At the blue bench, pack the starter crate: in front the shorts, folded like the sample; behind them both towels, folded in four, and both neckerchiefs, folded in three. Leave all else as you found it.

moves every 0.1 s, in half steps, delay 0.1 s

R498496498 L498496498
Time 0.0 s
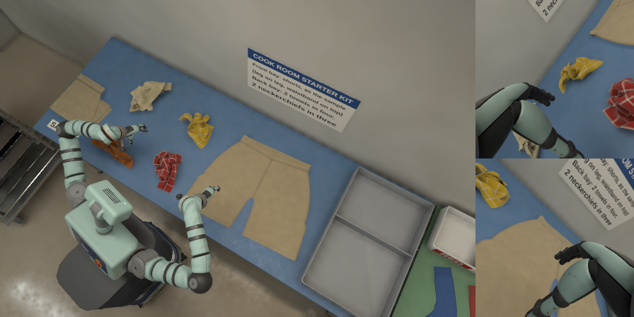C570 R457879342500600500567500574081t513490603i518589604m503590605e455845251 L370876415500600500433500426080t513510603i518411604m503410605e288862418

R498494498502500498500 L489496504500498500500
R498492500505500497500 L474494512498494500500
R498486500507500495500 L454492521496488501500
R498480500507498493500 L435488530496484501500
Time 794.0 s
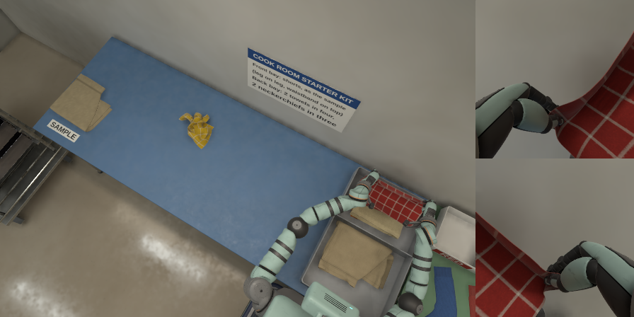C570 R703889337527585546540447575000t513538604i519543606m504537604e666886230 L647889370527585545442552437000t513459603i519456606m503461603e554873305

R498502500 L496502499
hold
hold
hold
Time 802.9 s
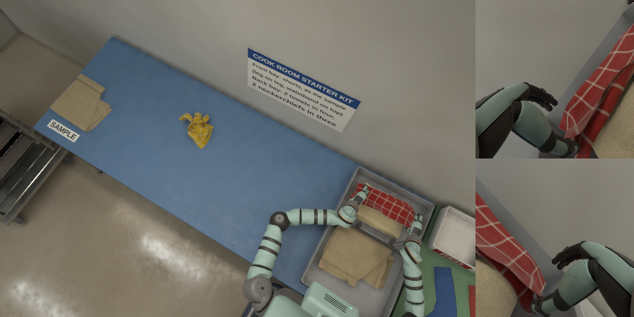C570 R692905319527585546540447575062t513502605i518576605m503577605e674903210 L637905352527585545442552437062t513498604i518423606m503423606e536886314

R489484482 L486484484
R486478475498500500500 L483478477498500500500
R484472473498500502500 L482474473498500502500
R481466477495500503500 L486468475495500503500
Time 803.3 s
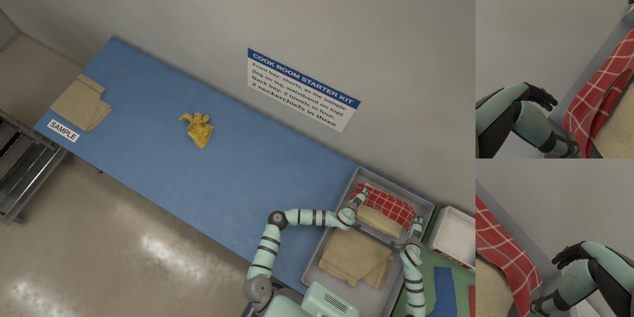C570 R690902315527585545540448575062t513502605i518576605m503577605e675903208 L634902348527585545442552437062t513498604i518423606m503423606e534885315

R481464481491500505500 L490464476491500507500
R482462485489500506500 L491462478489500506500
R482460487489500506500 L493458479489500506500e510468498
R484456487489500508500 L495458481489500506500
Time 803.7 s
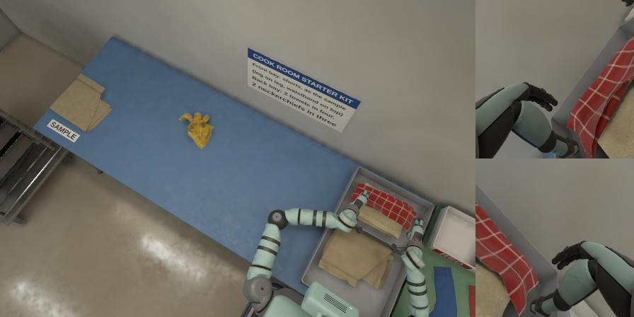C570 R686894310523589538543455579062t513502605i518576605m503577605e676897209 L632894342523590538440544433062t513498604i518423606m503423606e534879316

R484454487489500508500 L495456481489500506500
R483456489487500506500 L495456481489500508500
R485456490487500506500 L495458483489500508500
R486458488489500508500 L493458483487500506500
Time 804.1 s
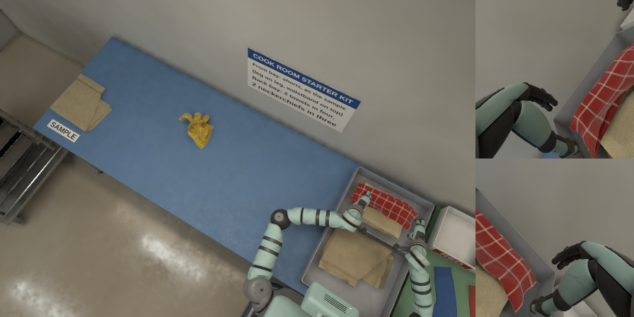C570 R683886308518593531545464582062t513502605i518576605m503577605e676892212 L631886339518593531438535430062t513498604i518423606m503423606e536874315

R486458486489500508500 L493458481487500506500
R486456486487500506500 L493458481487500508500
R486458486487500506500 L491458482487500508500
R486458486487500508500 L490458484487500508500
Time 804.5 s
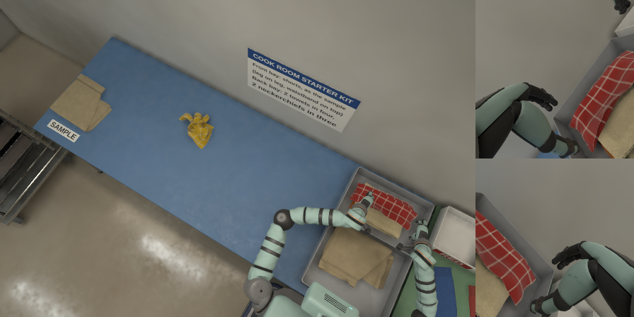C570 R680877305513597522546475585062t513502605i518576605m503577605e676884215 L630877335513597521436525427062t513498604i518423606m503423606e539867313

R486460486487500508500 L490460484489500508500
R488466488491500507500 L492466485491500507500
R491474491493500503500 L494476489493500503500
R495484495496500501500 L497486493496500501500
